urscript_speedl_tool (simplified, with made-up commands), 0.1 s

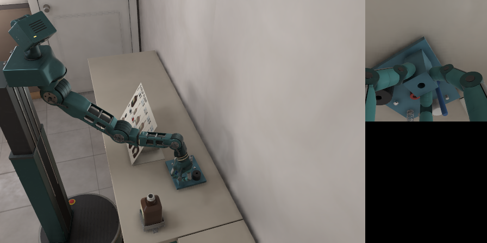R 30 1300 1062, -12 98 15, -75 -19 63, 28, tips 0 -26 151, 12 7 151, -24 14 151. Base. Camera 1377, 2 66 75, 100 -3 0

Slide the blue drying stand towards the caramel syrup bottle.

speedl(in_tool([0.136, 0.020, -0.001, 0.01, 0.00, -0.09]), a=5)
rq_move(232)
set_thumb([0.000, 0.019, -0.009])
set_index([-0.019, -0.019, -0.019])
set_middle([0.019, -0.009, -0.019])
set_base([0.000, 0.000, 0.00])
